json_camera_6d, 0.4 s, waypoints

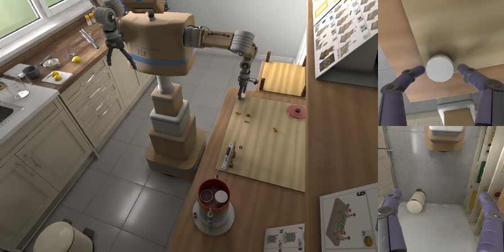R -339 -308 1073, 7 67 74, 94 20 -26, 126, tips 0 -74 146, 0 74 147. L 345 -204 1386, 7 67 74, -50 67 -55, 54, tips 0 36 146, 0 -35 147. Base. Camera 957, -7 -67 -74
{"right": {"position": [-0.339, -0.308, 1.073], "rotation": [0.322, -0.718, 0.617, 0.944, 0.198, -0.263], "gripper": 0.126, "thumb": [0.000, -0.074, 0.146], "index": [0.000, 0.074, 0.147]}, "left": {"position": [0.345, -0.204, 1.386], "rotation": [0.865, 0.329, -0.379, -0.497, 0.669, -0.553], "gripper": 0.054, "thumb": [0.000, 0.036, 0.146], "index": [0.000, -0.035, 0.147]}, "base": [0.000, 0.000, 0.000]}

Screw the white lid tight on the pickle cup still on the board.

{"right": {"position": [-0.339, -0.308, 1.074], "rotation": [0.322, -0.718, 0.618, 0.944, 0.196, -0.264], "gripper": 0.126, "thumb": [0.000, -0.074, 0.146], "index": [0.000, 0.074, 0.147]}, "left": {"position": [0.346, -0.204, 1.386], "rotation": [0.897, 0.283, -0.340, -0.436, 0.690, -0.577], "gripper": 0.048, "thumb": [0.000, 0.030, 0.146], "index": [0.000, -0.029, 0.146]}, "base": [0.000, 0.000, 0.000]}
